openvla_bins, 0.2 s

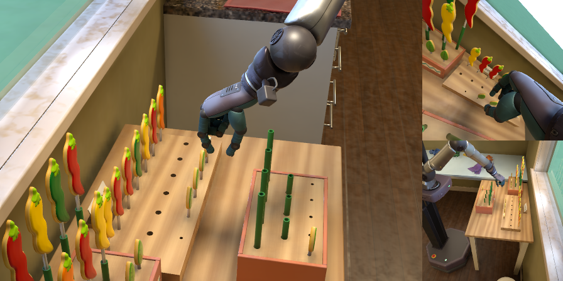R 17 14 1099, -2 83 55, -98 -13 16, 11, tips 15 28 124, 15 65 125, 7 43 74, -10 40 66, -21 39 59. Base. Camera 863, 2 -83 -56

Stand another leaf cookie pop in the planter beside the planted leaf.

105 132 151 129 128 127 29 128 128 128 128 128 128 128 128 128 128 128 128 128 128 128 128 128 128
